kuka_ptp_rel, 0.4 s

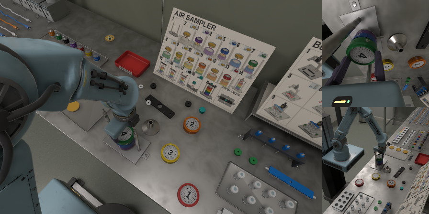R joints -13 24 1 125 -10 36 96, 452 96 107, 1 0 -100, 100 1 1, 62. Torso joints 552. Base. Camera 285 -125 664, 45 26 -86, 55 -83 4

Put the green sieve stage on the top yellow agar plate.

PTP_REL {A1 0.05, A2 0.55, A3 -0.05, A4 0.03, A5 0.21, A6 -0.64, A7 0.05}
GRIP(56.7)
